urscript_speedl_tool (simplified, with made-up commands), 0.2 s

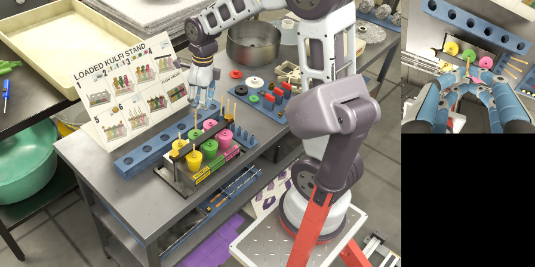R 6 737 880, -1 100 -3, 38 4 93, 1, tips 18 -9 146, 18 7 146, -18 5 146, -18 -5 146. Camera 992, 0 70 71, 100 0 0

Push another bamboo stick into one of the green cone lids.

speedl(in_tool([0.001, 0.001, 0.053, 0.00, 0.00, 0.00]), a=5)
rq_move(255)
set_thumb([0.000, 0.000, 0.000])
set_index([0.000, 0.000, 0.000])
set_middle([0.000, 0.000, 0.000])
set_ring([0.000, 0.000, 0.000])
